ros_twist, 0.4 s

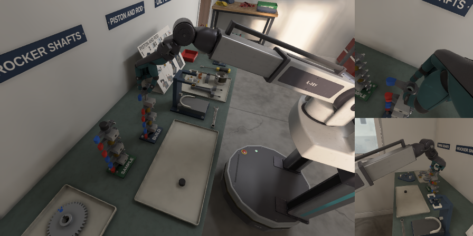R 776 330 271, -1 37 -93, 100 1 -1, 7, tips 15 26 122, 16 64 123, 7 33 70, -7 29 64, -17 31 57. Base. Camera 499 749 624, 22 -66 -72, -93 -36 4

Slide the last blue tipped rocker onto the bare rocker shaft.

twist: {linear: {x: -0.001, y: 0.001, z: -0.022}, angular: {x: 0.00, y: 0.00, z: 0.00}}
gripper: {position: 0.000}
thumb: {thumb_x: 0.000, thumb_y: 0.000, thumb_z: 0.000}
index: {index_x: 0.000, index_y: 0.000, index_z: 0.000}
middle: {middle_x: 0.000, middle_y: 0.000, middle_z: 0.000}
ring: {ring_x: 0.000, ring_y: 0.000, ring_z: 0.000}
little: {little_x: 0.000, little_y: 0.000, little_z: 0.000}
cmd_vel: {linear: {x: 0.000, y: 0.000}, angular: {z: 0.000}}
